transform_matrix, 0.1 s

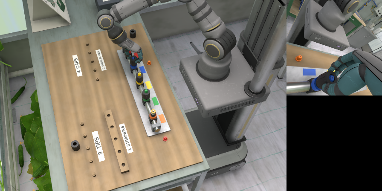R 392 -97 109, 0 1 -100, -75 66 1, 23, tips 13 20 104, 20 56 105, 5 55 105. Base. Camera 626 767 1135, -17 -54 -82, -95 30 0
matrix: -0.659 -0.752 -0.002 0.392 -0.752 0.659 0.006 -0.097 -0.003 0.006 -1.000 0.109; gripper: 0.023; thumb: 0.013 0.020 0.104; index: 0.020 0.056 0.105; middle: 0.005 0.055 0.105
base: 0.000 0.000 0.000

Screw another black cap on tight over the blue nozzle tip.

matrix: -0.678 -0.735 -0.002 0.392 -0.735 0.678 0.006 -0.097 -0.003 0.006 -1.000 0.109; gripper: 0.008; thumb: 0.013 0.035 0.100; index: 0.019 0.049 0.103; middle: 0.005 0.048 0.102
